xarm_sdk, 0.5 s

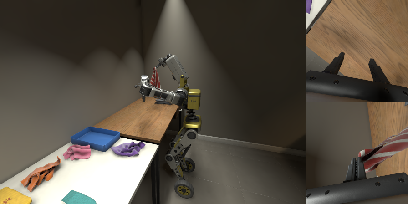R 430 -359 1376, 82 0 -57, -57 0 -82, 2. L 413 136 1082, 7 4 -100, 52 -86 0, 66. Base. Camera -100 1272 1430, 33 -90 -29, -94 -33 -3
right.set_servo_cartesian([429.8, -359.4, 1376.2, -124.9, 0.1, -89.7])
right.set_gripper_position(12)
left.set_servo_cartesian([412.6, 135.6, 1081.6, 179.9, -4.9, 31.0])
left.set_gripper_position(512)
base.move(0.0, 0.0, 0.0)

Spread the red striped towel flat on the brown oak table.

right.set_servo_cartesian([429.8, -359.4, 1376.2, -124.9, 0.1, -89.8])
left.set_servo_cartesian([412.3, 135.4, 1081.7, 179.9, -4.9, 31.0])
